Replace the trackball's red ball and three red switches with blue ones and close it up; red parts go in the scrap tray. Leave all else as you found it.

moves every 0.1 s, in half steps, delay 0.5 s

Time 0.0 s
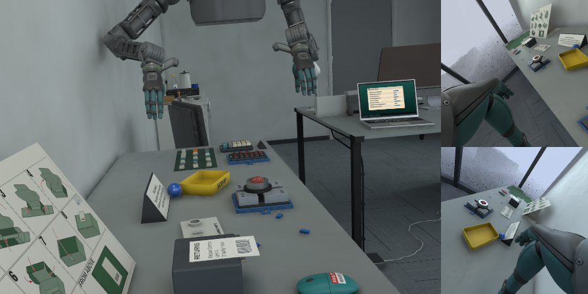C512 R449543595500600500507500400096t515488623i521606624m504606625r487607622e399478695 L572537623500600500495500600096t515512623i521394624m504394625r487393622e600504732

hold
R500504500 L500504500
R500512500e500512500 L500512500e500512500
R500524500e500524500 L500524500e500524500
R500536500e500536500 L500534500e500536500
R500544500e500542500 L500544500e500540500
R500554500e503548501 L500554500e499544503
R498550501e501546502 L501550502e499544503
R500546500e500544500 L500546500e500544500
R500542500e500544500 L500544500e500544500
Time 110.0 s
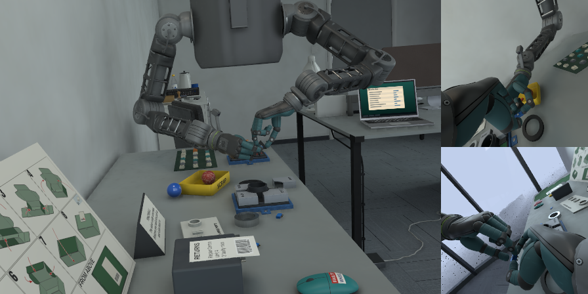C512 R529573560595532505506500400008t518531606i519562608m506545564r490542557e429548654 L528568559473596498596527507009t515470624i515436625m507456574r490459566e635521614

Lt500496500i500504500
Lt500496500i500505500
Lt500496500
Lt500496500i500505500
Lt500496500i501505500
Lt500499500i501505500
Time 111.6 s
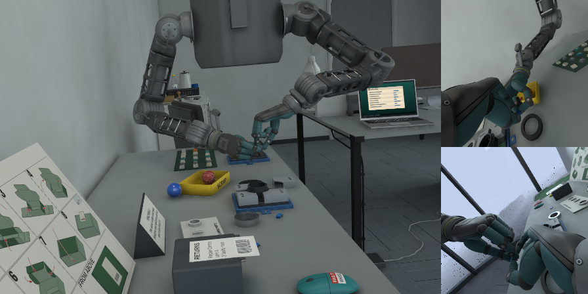C512 R529573560595532505506500400008t518531606i519562608m506545564r490542557e429548654 L528569559473596498596527507000t515462624i516445625m507456571r490459563e634521614

Rt500501500i500499500
Rt500499500i500501500 Lm500500497r500499498
Rt500496501i500503500
Rt500494500i500505500
Rt499493501i499507500m500499505r500499504 Lm500499499r500499499
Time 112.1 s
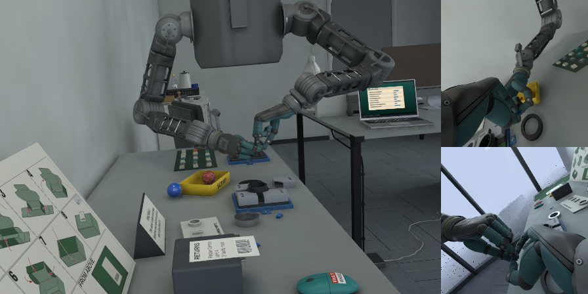C512 R529573560595532505506500400008t518530606i519561607m506545564r490542557e429548654 L528569559473596498596527507000t515462624i517445626m507456567r490459559e634521614

Rt499497499m500500506r500499505
Rm500500506r500498506
R497500499m500500506r500499505
R489496498
R476490497r500500502
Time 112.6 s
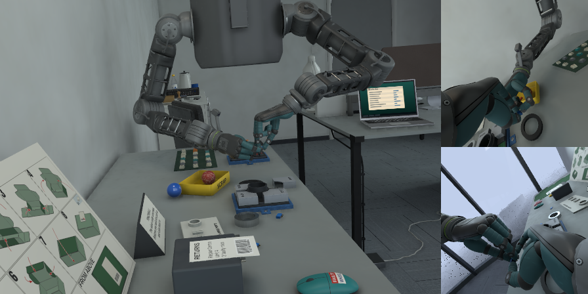C512 R529572560595532505506500400013t518527607i518564608m506545564r490542557e429548654 L528569559473596498596527507000t515462624i517445626m507456564r490458556e634521614

R457486497r500500501
R449484496501500502500r500500501
R462488490499498510500
R485496481499498520500 L500498500500498500500
R498500468497500536500 L502490496499494498500
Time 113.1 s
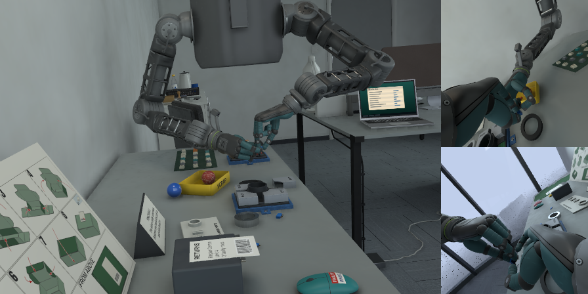C512 R528572560595532505506500400018t517524606i517570608m506544573r490540565e428548653 L528569559473596498596527507000t515462624i517445626m507455563r490457556e634521614

R497504456496500551500 L503484491501486497500
R494504444494500562500 L503494479501468494500
R493506440495500568500 L503510464502448492500t503491497
R495506438494496569500 L501520458505436489500
R496508440491490569500 L500524454506430491500
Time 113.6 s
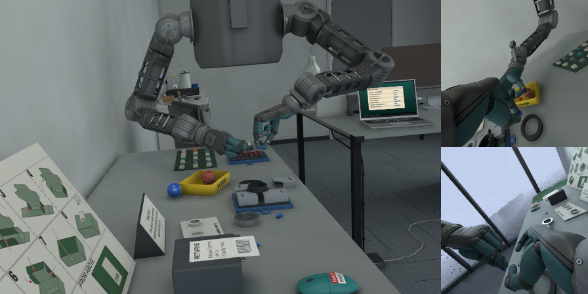C512 R519570557592538506507500400018t517524606i517570608m506544574r490540566e422545653 L528569559473596498596527507000t515462624i517445626m507455563r490457556e634521614

R494508441487480567500 L500522450506426491500
R496508447486470562500 L501524448509424492500
R495510450485458553500 L503524450510424493500
R494512448486448543500 L504524449510424493500
R492514445488440532500 L504524449511424495500
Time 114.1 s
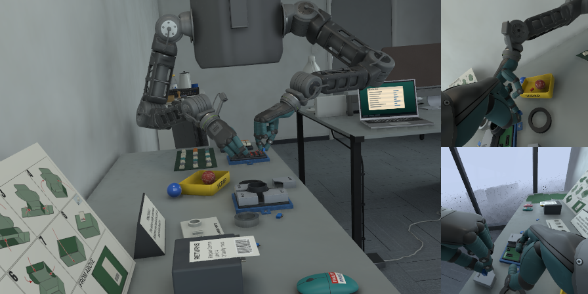C512 R517573544560580505508500400018t517524606i517570608m506544574r490540566e434550639 L529570553481598492590521539000t516462624i517445626m507455563r490457556e634522615

R491514441492436520500 L503526450512426497500
R489514437495432511500 L502528453511430498500
R488514438496430505500 L504530459511440498500
R487514441497434499500 L502532474506462498500e452506486
R490512446499442498500 L502532489503484498500
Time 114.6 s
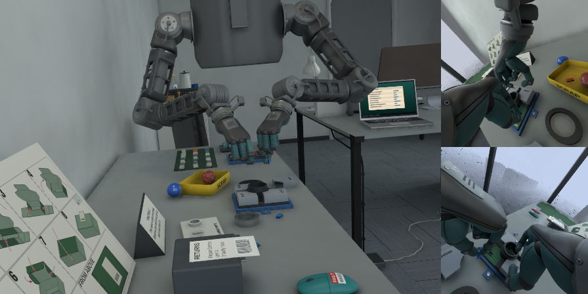C512 R514576530511599503538499408018t517524606i517570608m506544574r490540566e436544615 L530576540493599493548510587000t516462624i517445626m507455563r490457556e619536617

R496508462501456497500 L503524498
R499504477499470498500 L501512502500500500500
R497504488500484500500 L498504501
hold
hold
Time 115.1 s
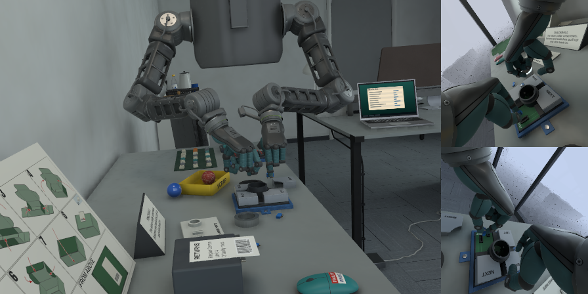C512 R510580514499600500584501445018t517524606i517570608m506544574r490540566e435533596 L530583529497600500496500600000t516462624i517445626m507455563r490457556e600542614

R500500500
hold
hold
hold
L499508503493502493500
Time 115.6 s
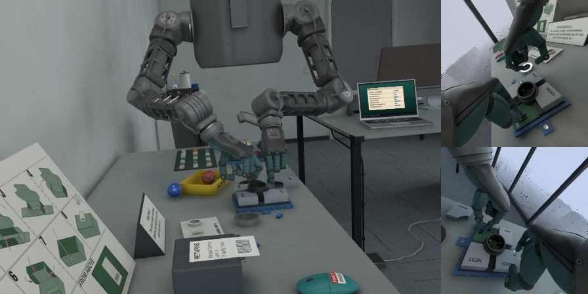C512 R509582508500600500594500467018t517524606i517570608m506544574r490540566e440528589 L530587529498600500494500600000t516462624i517445626m507455563r490457556e599542615

L498516504488504486500
L498518504489504488500
L498512501494502494500
L502510499
L502510499
hold
L498502501
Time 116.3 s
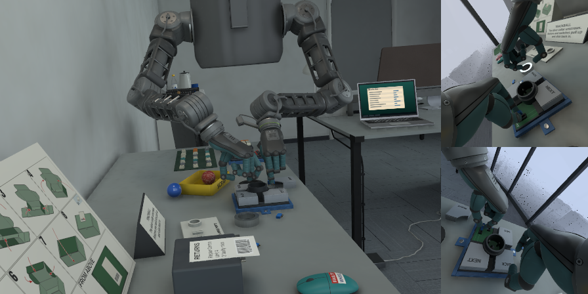C512 R509582508500600500594500467018t517524606i517570608m506544574r490540566e440528589 L530588529502600495496505600000t516462624i517445626m507455563r490457556e599543615

hold
hold
Lt501491497
Lt501487496i502513495r500500501
Lt502475489i504525487m500500502
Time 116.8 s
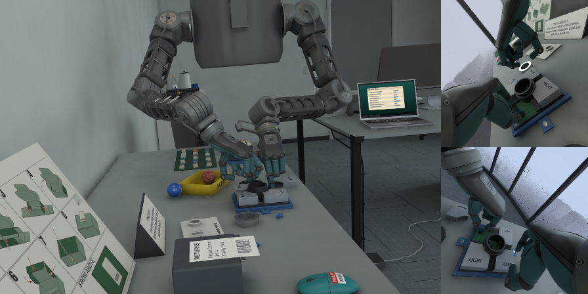C512 R509582508500600500594500467018t517524606i517570608m506544574r490540566e440528589 L531591529505600493497508600000t516462624i517445626m507455563r490457556e598543616

Lt505463480i507536477m500500501
L500504500t506463478i508537475
L501508502t506463478i508537475m500500499
L499512503i508537476r500500499
L501516504
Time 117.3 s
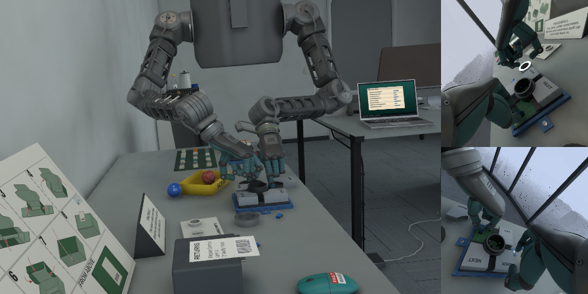C512 R509582508500600500594500467018t517524606i517570608m506544574r490540566e440528589 L530591529505600493497507600000t516462624i517445626m507455563r490457556e598543616

L501518504
L501520504
L501522504
L501520504
L501514504
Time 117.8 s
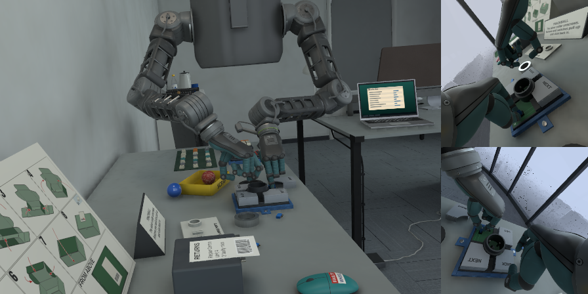C512 R509582508500600500594500467018t517524606i517570608m506544574r490540566e440528589 L530591529504600492497508600000t515460623i516446625m507455563r490457556e598543616

L499508503
L501504502
L500498500
hold
hold
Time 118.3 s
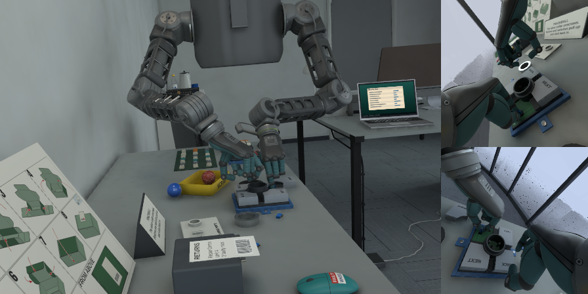C512 R509582508500600500594500467018t517524606i517570608m506544574r490540566e440528589 L530592529504600492497508600000t515460623i516446625m507455563r490457556e598543616

Lt504471486i506530484
Lt501490496i502511496
Lt500501500i500499500
L500500500t500503500i500497500
Lt500505500i499495500
Lt500508500i499493499m500500502r500502504
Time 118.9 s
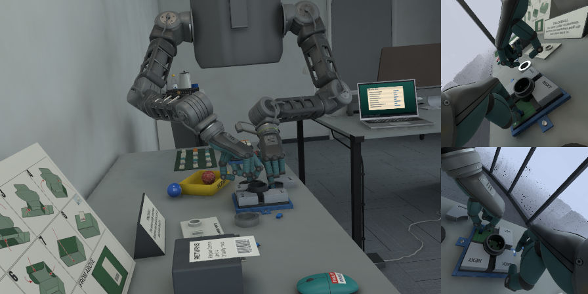C512 R509582508500600500594500467018t517524606i517570608m506544574r490540566e440528589 L530591529505600493497508600000t515460623i516446625m507455563r490457556e598543616

Li499493500m500501507r500503506
Lt500504501i499496500m500501505r500503507
L500498500r500501506
L500482500m500501504r500500504
L502464503r500499503
L513448515e524494500
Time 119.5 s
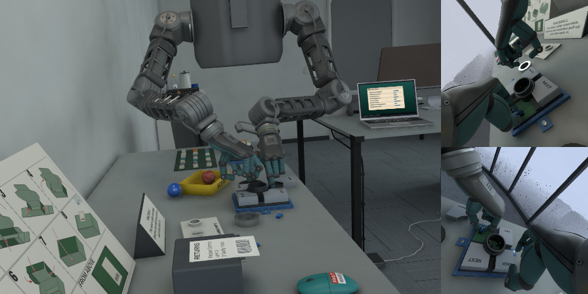C512 R509582508500600500594500467018t517524606i517570608m506544574r490540566e440528589 L530591529505600493497507600005t515467623i516439625m507455564r490458558e598543616

L526446535504500502500m499500502e541494511
L546462561508502504500m499499502
L558488579511504505500
L558516579509504506500
L545532564508502504500
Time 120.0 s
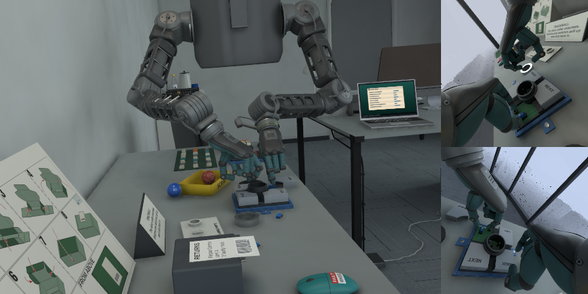C512 R509582508500600500594500467018t517524606i517570608m506544574r490540566e440528589 L531586530505600493497508600008t515470624i515436625m507457572r490460565e599543616

L523540535
L507536510
L500526500
L499512498
hold
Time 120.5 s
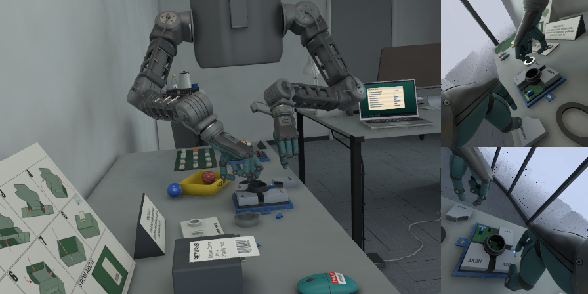C512 R509582508500600501594500467018t517524606i517570608m506544574r490540566e440528589 L543582546500600499499501600009t515470624i515436625m506457574r490459566e614542625

hold
hold
hold
hold
Lt500512500i500488500
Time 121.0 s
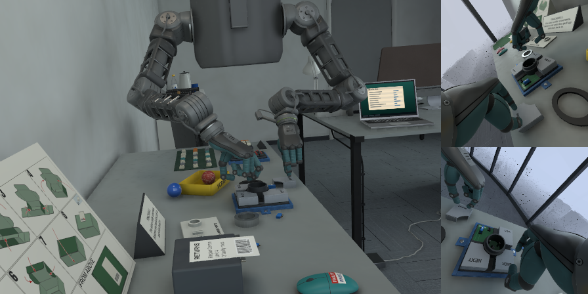C512 R509582508500600500594500467018t517524606i517570608m506544574r490540566e440528589 L545589549500600500499500600009t515470624i515436625m506457574r490459566e617543631

Lt500523500i500478500
Li500479500
hold
hold
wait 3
L500504500
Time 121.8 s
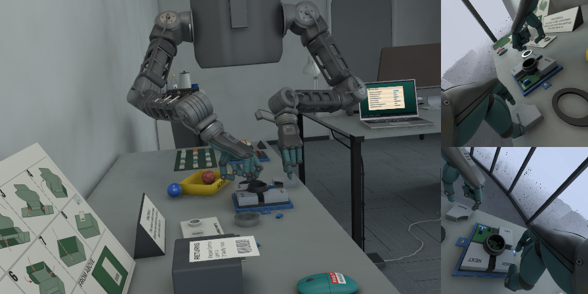C512 R509582508500600500594500467018t517524606i517570608m506544574r490540566e440528589 L545588549500600500499500600036t515488625i515418626m506456574r490459566e617543630

L502510499500496500500
L502518499500494500500
L502522499
L500522500500498500500
L500520500
L499514498
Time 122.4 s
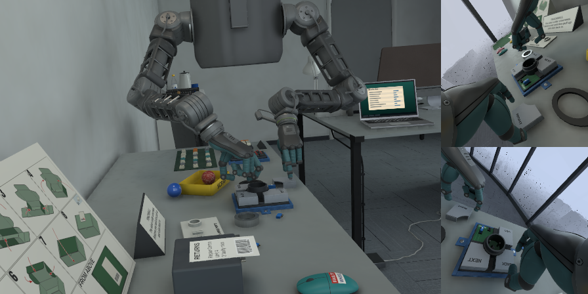C512 R509582508500600500594500467018t517524606i517570608m506544574r490540566e440528589 L545589549500600500499500600043t515493624i515414625m506456574r490459566e617543631

hold
L500502500
hold
hold
hold
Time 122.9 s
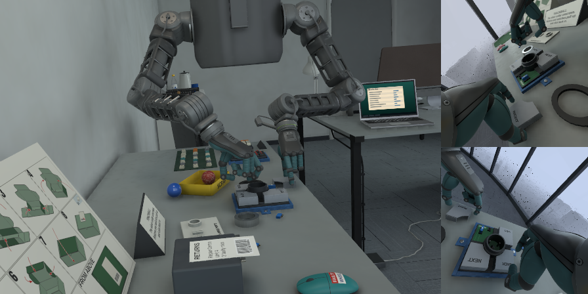C512 R509582508500600500594500467018t517524606i517570608m506544574r490540566e440528589 L545594549500600500496500600043t515493624i515414625m506456574r490459566e615544632

Lt500494500i500505500
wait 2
Lt500496500i500505500
Li500505500
Lt500497500i500505500
Lt501497500i500505500
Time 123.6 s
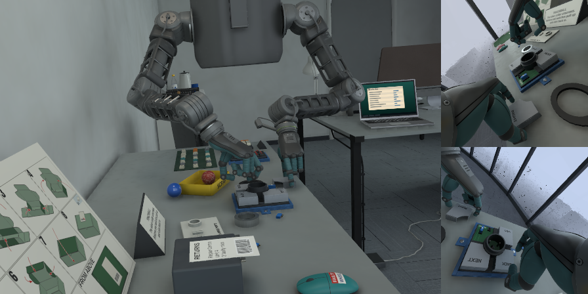C512 R509582508500600500594500467018t517524606i517570608m506544574r490540566e440528589 L545595549500600500496500600042t515492624i515414626m506456574r490459566e615544632

Lt501501500i500501500
Lt501495499i501506499m500500499r500500499
Lt500488498i501512498m500500497r500500497
Lt500483497i501515497
Lt500484498m500500497r500500497
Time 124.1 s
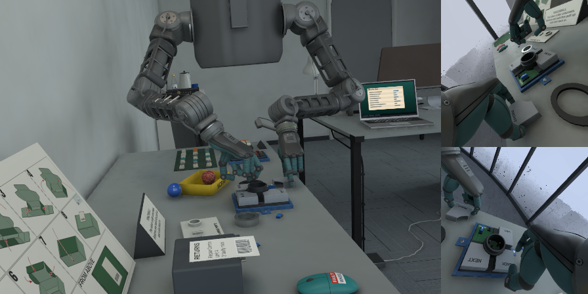C512 R509582508500600500594500467018t517524606i517570608m506544574r490540566e440528589 L545595549500600500496500600031t515486624i515422626m506456574r490459566e615544632

L500498500t501483498i502516497m500500497r500500497
L500482500t501484498m501500497e507496493
L499464498m501500497r500500497e509494489
L496440491m500500497r500500497e504492481
L488428479e492494470
